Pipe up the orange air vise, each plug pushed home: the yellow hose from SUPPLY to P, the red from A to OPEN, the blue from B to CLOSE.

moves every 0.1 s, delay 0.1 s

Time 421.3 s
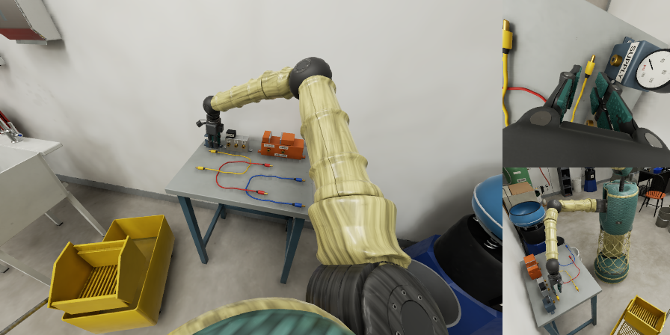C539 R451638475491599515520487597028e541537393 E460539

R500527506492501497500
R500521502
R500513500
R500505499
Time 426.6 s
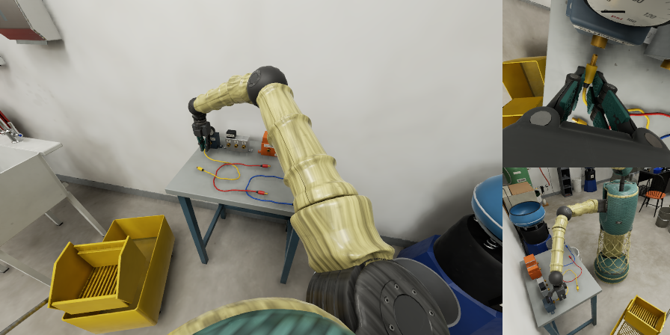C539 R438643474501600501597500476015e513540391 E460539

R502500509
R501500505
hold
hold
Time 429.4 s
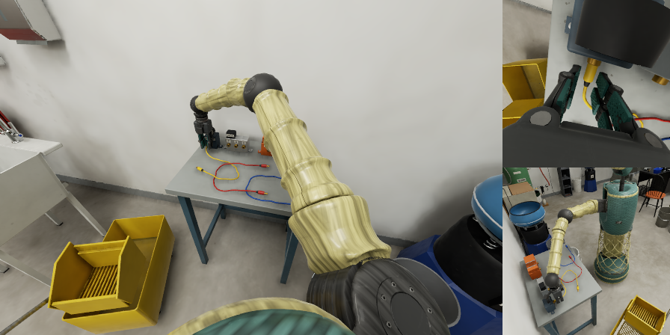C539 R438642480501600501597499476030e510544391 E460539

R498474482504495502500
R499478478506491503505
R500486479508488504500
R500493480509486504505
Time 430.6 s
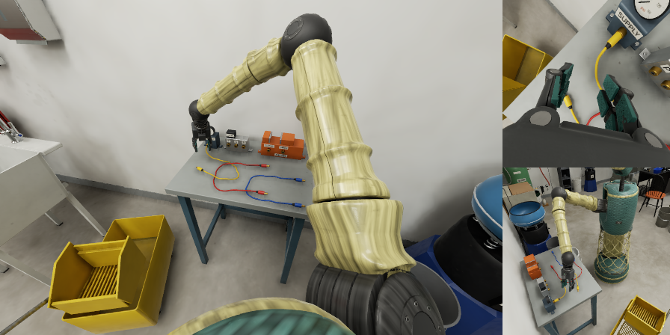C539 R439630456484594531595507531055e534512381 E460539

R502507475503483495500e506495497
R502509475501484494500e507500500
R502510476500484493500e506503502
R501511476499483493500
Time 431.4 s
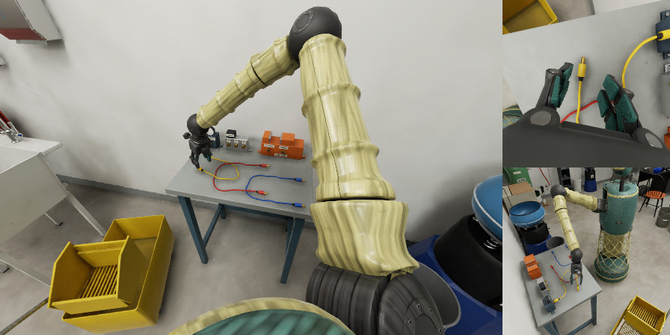C539 R441638435484595527569491572055e538510380 E460539

hold
hold
hold
R499502501497500499477
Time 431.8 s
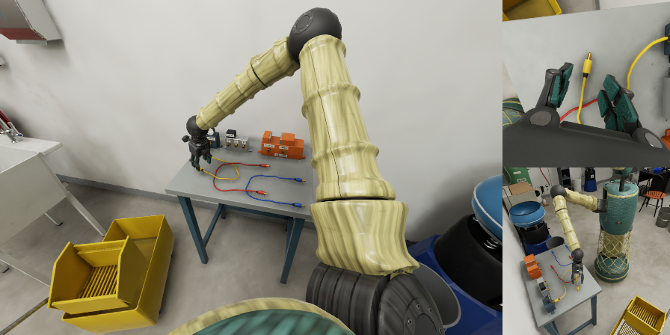C539 R441639433485596525565490576055e538510381 E460539

R498506503495499497500
R497511505492497494500
R497515507489496493500
R497519506488496494500e493533516
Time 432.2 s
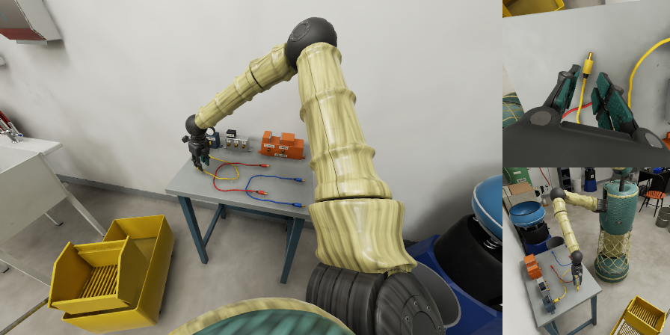C539 R440641435489598518563493578032e537515384 E460539

R498520505490497495500e492530514
R499519503
R499515500499499499500
R499508499
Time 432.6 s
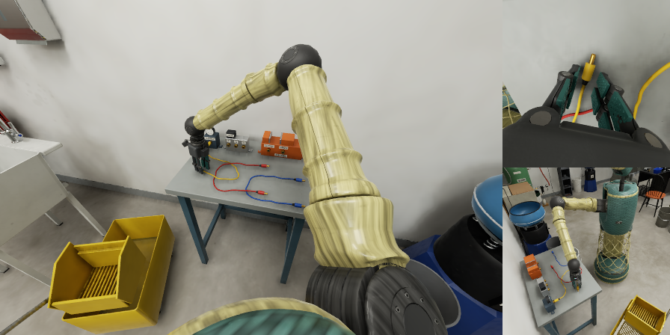C539 R439650436496600503559500581032e533528389 E460539

R500502499
hold
hold
R500501500500500500468
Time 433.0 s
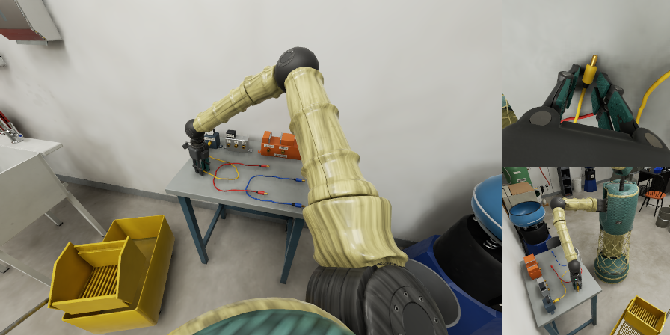C539 R439652437496600503558500581032e532528390 E460539

hold
hold
hold
hold
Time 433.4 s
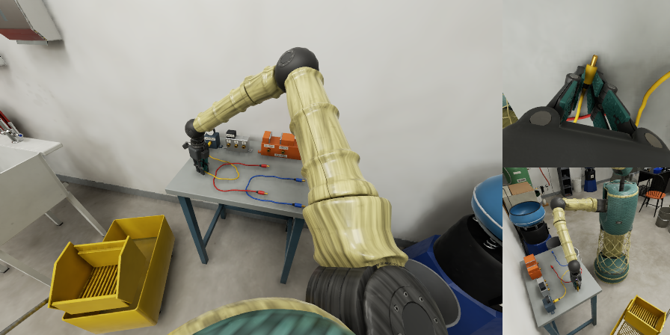C539 R439652437496600503558500581015e532529390 E460539

hold
R501492500500501500500
R503484500501502500500
R506480501503507502500
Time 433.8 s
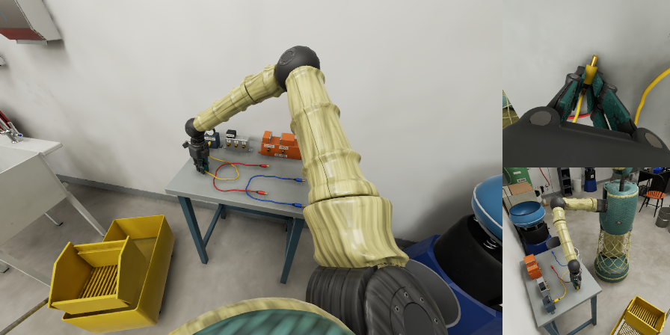C539 R440650437496600503559500581015e533528389 E460539

R509482503506513504500
R511485505507515505500e512481491
R511487506506516505500e511482491
R511488507506517505500e508480490
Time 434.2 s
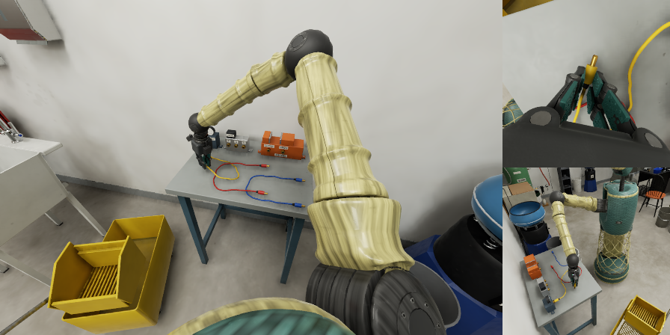C539 R444643439491599513573497568015e537519386 E460539

R511488507506517506500
R512490506505516506500
R513491508504517506500
R514493510502518505500
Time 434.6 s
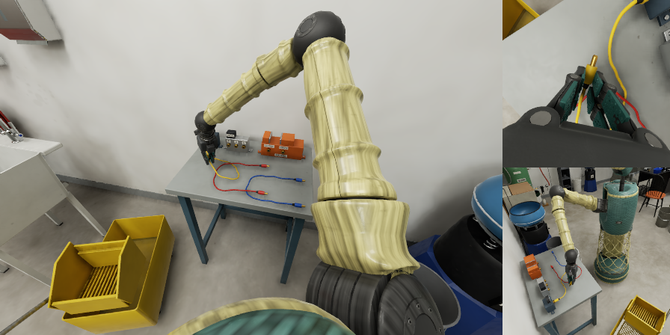C539 R449638442487596524588500547015e540511382 E460539

R514495511500518504500e504493495
R515498512497518503500
R515501513495518502500
R514504514493517500500
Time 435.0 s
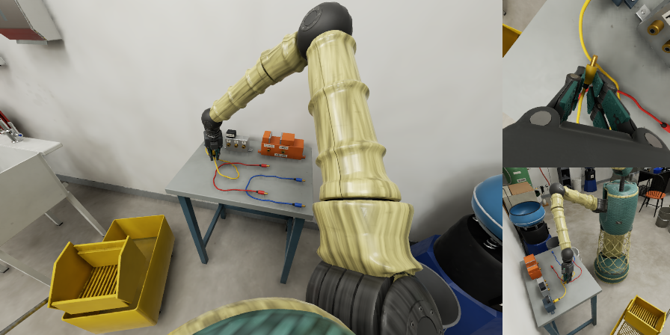C539 R456637447488596525598506521015e542508379 E460539

R514506514492516498500
R514507514491516497500
R514508515491516497500e498518510
R514508517492514496500e496519511
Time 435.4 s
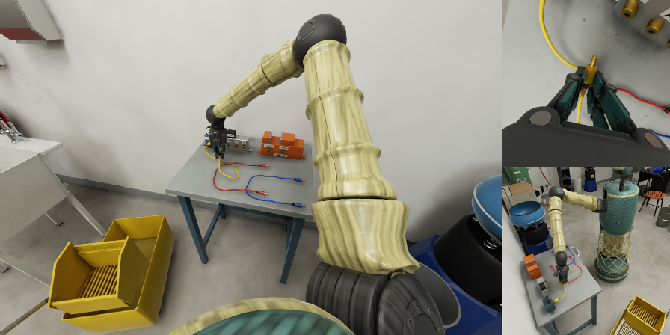C539 R462639454496599515600505495015e542513382 E460539

R513507520493512497500
R508505520496508498500
R505503517
R502500510
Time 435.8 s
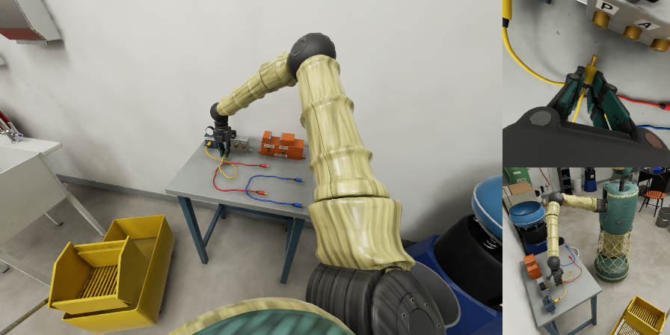C539 R467643462502600506598500480015e540521386 E460539

hold
hold
hold
R497499506500501500500
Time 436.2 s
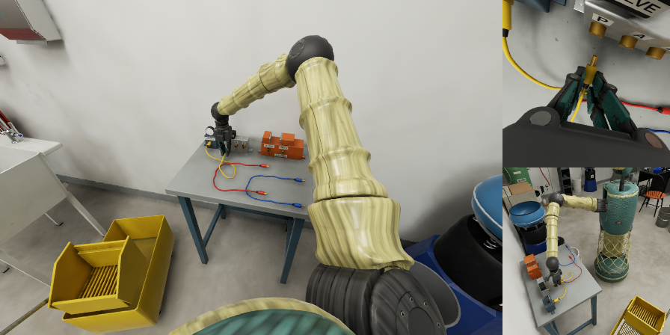C539 R467643464502600507598500480015e539522387 E460539

R496499512499501500500
R497499514
R499500513
R501499511
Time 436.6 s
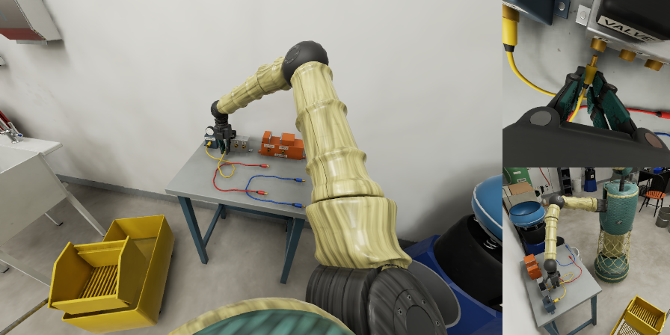C539 R466643469502600505598499479015e537525388 E460539

R501499508
R501499505
R501499504501500500500
hold
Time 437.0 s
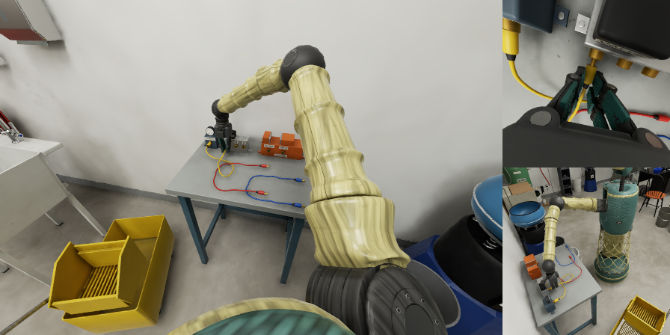C539 R466643472502600505598500479015e536527390 E460539

hold
R501499508501500500500
R502499513
R503499514
R503499515e502507502
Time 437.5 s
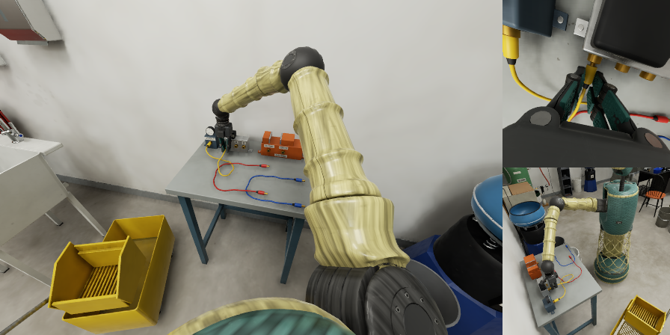C539 R467643473502600504598499478015e535529390 E460539

R503500516
R503500517
hold
hold
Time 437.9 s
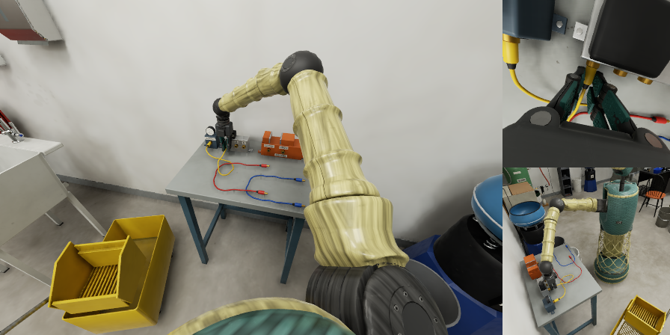C539 R467643475502600503598499478015e536531391 E460539

R501499508
R501499504
R500499501
R500499499
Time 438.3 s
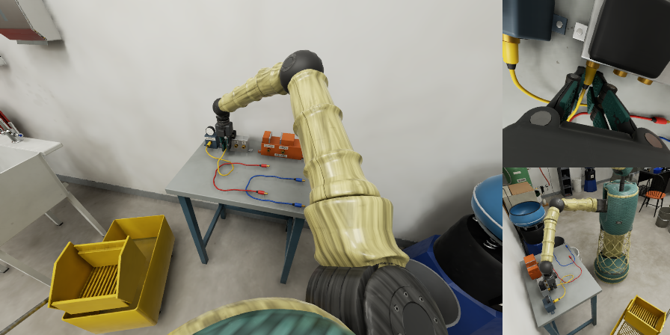C539 R467643475501600504598499478015e536530391 E460539

R500498499
R499498498
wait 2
R499498498501500500515
hold
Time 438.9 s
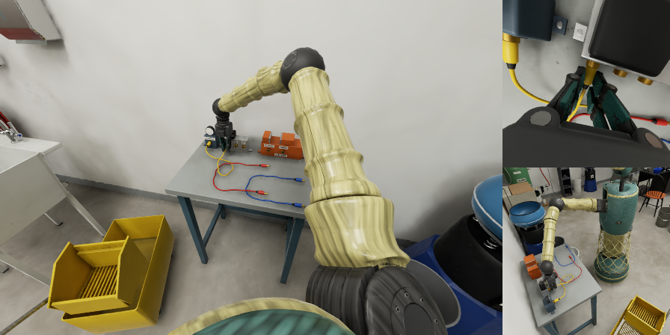C539 R467643474501600505598500478015e536529390 E460539

hold
hold
R500498498
hold
R500499499500500500500
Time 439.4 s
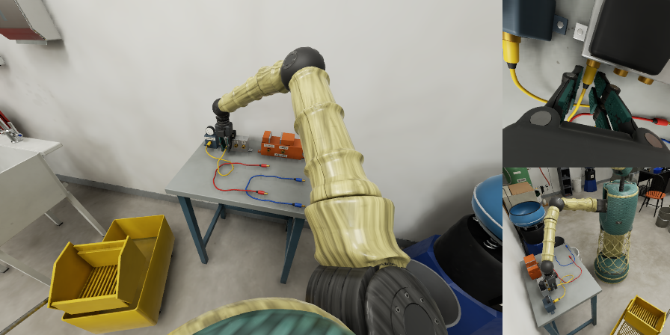C539 R467643474501600506598500478031e536528390 E460539

hold
R499495499
R499487497
R501479491501502500503
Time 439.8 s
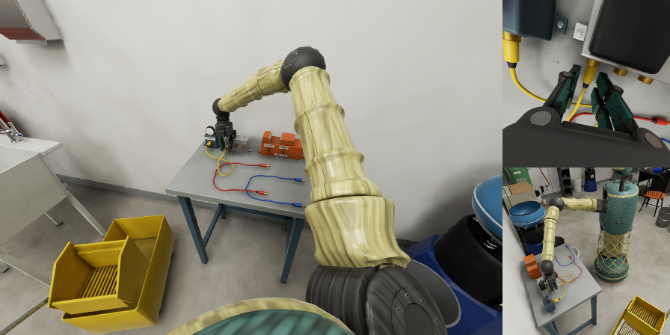C539 R467642474501600506598500478030e536528389 E460539

R504475485503505501500
R509478483505509502507e519472487
R515487485506513504500
R520495488506515505504
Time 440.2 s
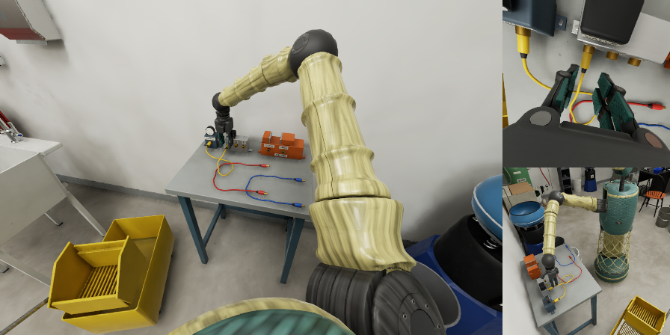C539 R469633469500599510596503471037e542518385 E460539

R521497490506516505500
R520495489506516505504
R519494488507516505500
R520495488506515506504e509477484
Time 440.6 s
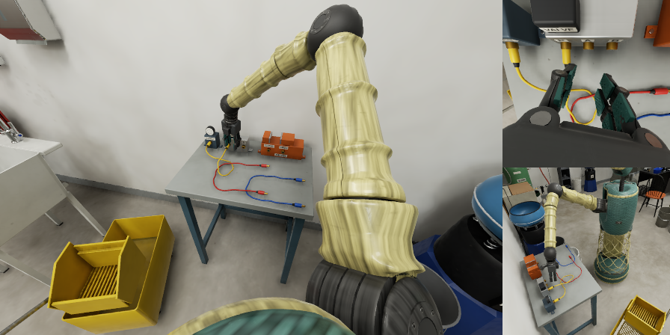C539 R478631464496598520585514450045e549507378 E460539

R521497489505516506500e507479484
R522499489504516506503e502479484
R521499488503516506500e498480484
R521500487502517506500e497482485
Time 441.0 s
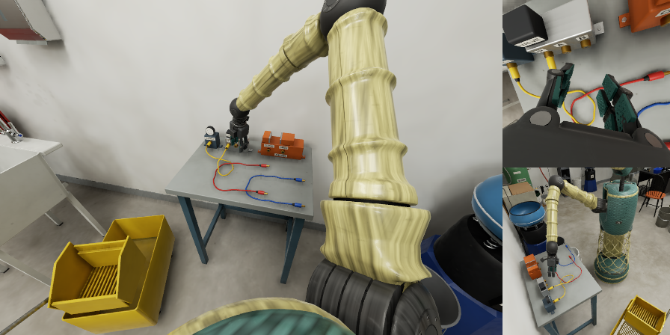C539 R487630459493595530569527433052e551497371 E460539

R522501487501517506500
R523503488500517505503
R523505488499517505500
R522506487498517505500
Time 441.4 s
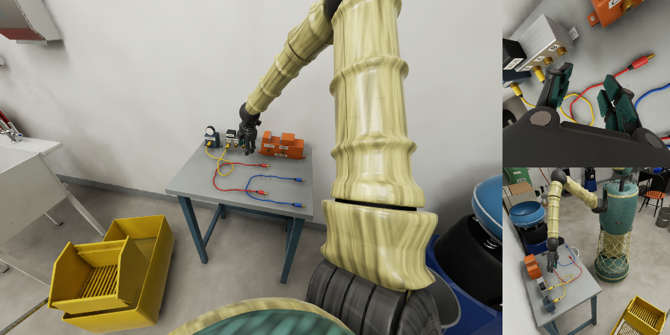C539 R497630454492594534547534418055e549489365 E460539

R522507487497517504500e503495495
R523508487496517504500e505497497
R523509487495517504500e504497498
R521508488496516503500e502497498
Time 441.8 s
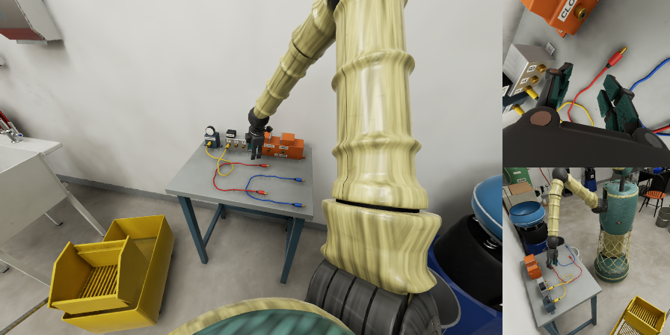C539 R507633448494594532521533408055e550487362 E460539

R520507488496515503500e502498498
R518506489497513502500e501499498
R513504493498510501500
R507503496499506501500
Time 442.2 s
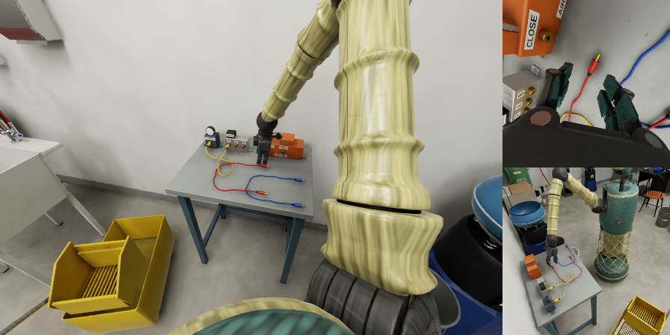C539 R516637444496596528498528404055e551486361 E460539

R502501498499502500500
hold
hold
hold
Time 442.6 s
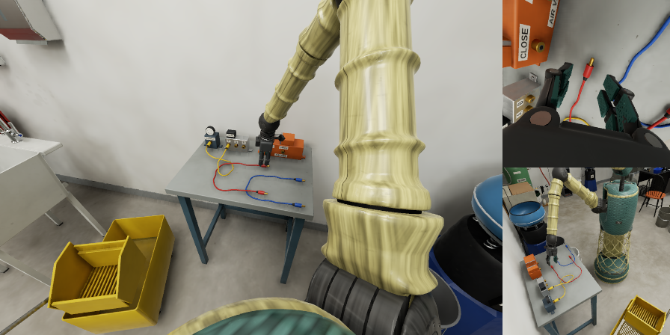C539 R518638443497596527493527404055e551486361 E460539

R498502501498501500476
R497504502496501499500
R496508505492502498500
R495511507489503497500
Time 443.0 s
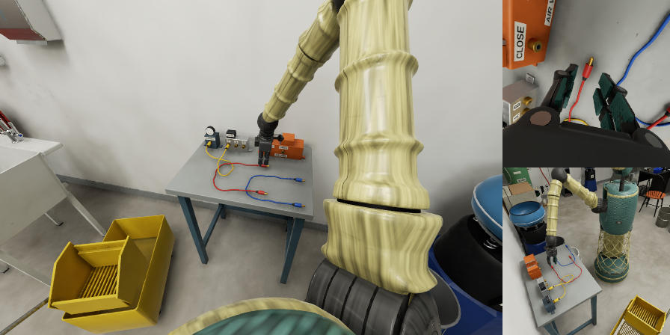C539 R517639443499597522492522403031e552487363 E460539

R494513508488503496500
R493514507488503496500
R494517505490502497500e500526520
R496518504493501498500e499523517
